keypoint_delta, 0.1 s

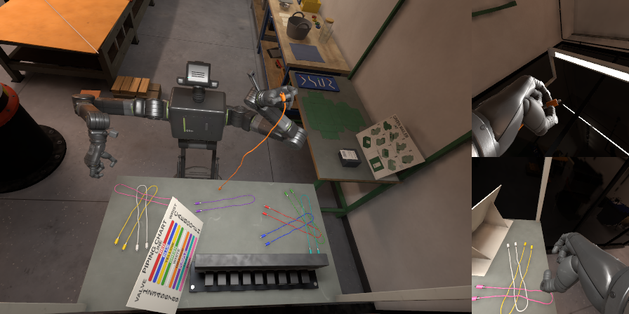R -426 885 479, 31 94 -16, -47 1 -88, 25, tips 16 19 106, 16 74 108, 6 44 74, -10 40 66, -21 39 60. L 225 439 546, -14 -41 -90, -88 48 -8, 2, tips 18 -34 106, 19 -57 109, 6 -46 63, -10 -43 56, -22 -42 51. Base. Camera 2057, 12 81 57, 99 -15 0

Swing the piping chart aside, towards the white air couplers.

R495501500504500503500500495t501500500i500500500m500500500r500500500l500500499 L494499500504497501496502500t501493497i501509495m500500500r500501500l500500500 B500500500
